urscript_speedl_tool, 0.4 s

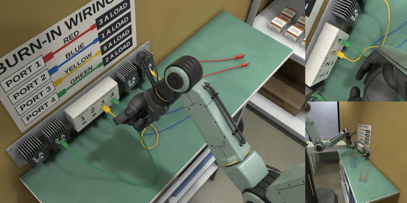R -93 791 466, -79 47 -40, 22 83 52, 7, tips 22 38 129, 24 76 130, 8 53 90, -13 49 79. Base. Camera 928, 0 82 57, 100 0 0

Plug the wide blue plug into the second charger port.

speedl(in_tool([-0.011, 0.055, -0.095, -0.40, -0.31, -0.46]), a=5)
rq_move(239)
set_thumb([0.000, 0.000, 0.000])
set_index([0.000, 0.000, 0.000])
set_middle([0.000, 0.000, 0.000])
set_ring([0.000, 0.000, 0.000])
set_base([0.000, 0.000, 0.000])
